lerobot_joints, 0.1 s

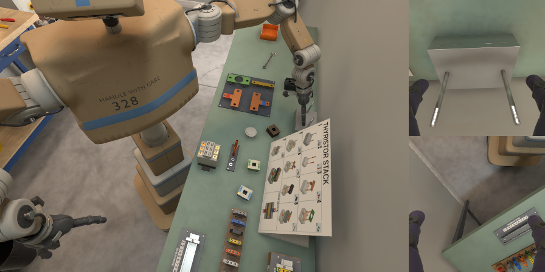R joints -31 140 24 126 -50 22 69, 314 -351 290, 0 0 -100, 0 100 0, 126, tips 0 -74 146, 0 74 147. L joints 91 84 -127 88 -38 -13 42, 323 644 95, 28 23 -93, -63 77 0, 124, tips 0 71 146, 0 -70 147. Torso joints 667. Base. Camera 567 -106 918, -43 29 -86, 57 82 -1
{"right_j1.pos": -31.3, "right_j2.pos": 140.0, "right_j3.pos": 23.7, "right_j4.pos": 126.4, "right_j5.pos": -50.1, "right_j6.pos": 22.0, "right_j7.pos": 68.9, "right_grip.pos": 100, "right_thumb_x.pos": 0.0, "right_thumb_y.pos": -74.4, "right_thumb_z.pos": 146.1, "right_index_x.pos": 0.0, "right_index_y.pos": 73.6, "right_index_z.pos": 146.7, "left_j1.pos": 90.7, "left_j2.pos": 84.4, "left_j3.pos": -126.7, "left_j4.pos": 87.8, "left_j5.pos": -37.8, "left_j6.pos": -13.3, "left_j7.pos": 41.5, "left_grip.pos": 98, "left_thumb_x.pos": 0.0, "left_thumb_y.pos": 70.5, "left_thumb_z.pos": 145.9, "left_index_x.pos": 0.0, "left_index_y.pos": -69.9, "left_index_z.pos": 146.7, "t1.pos": 666.9, "forward.pos": 0.0, "left.pos": 0.0, "turn_left.pos": 0.0}

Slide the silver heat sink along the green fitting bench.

{"right_j1.pos": -31.2, "right_j2.pos": 140.0, "right_j3.pos": 23.7, "right_j4.pos": 126.5, "right_j5.pos": -50.1, "right_j6.pos": 22.0, "right_j7.pos": 69.0, "right_grip.pos": 100, "right_thumb_x.pos": 0.0, "right_thumb_y.pos": -74.4, "right_thumb_z.pos": 146.1, "right_index_x.pos": 0.0, "right_index_y.pos": 73.6, "right_index_z.pos": 146.8, "left_j1.pos": 86.0, "left_j2.pos": 79.7, "left_j3.pos": -126.7, "left_j4.pos": 81.9, "left_j5.pos": -33.7, "left_j6.pos": -10.6, "left_j7.pos": 42.3, "left_grip.pos": 98, "left_thumb_x.pos": 0.0, "left_thumb_y.pos": 70.4, "left_thumb_z.pos": 145.9, "left_index_x.pos": 0.0, "left_index_y.pos": -70.2, "left_index_z.pos": 146.6, "t1.pos": 666.7, "forward.pos": 0.1, "left.pos": -0.2, "turn_left.pos": 0.0}
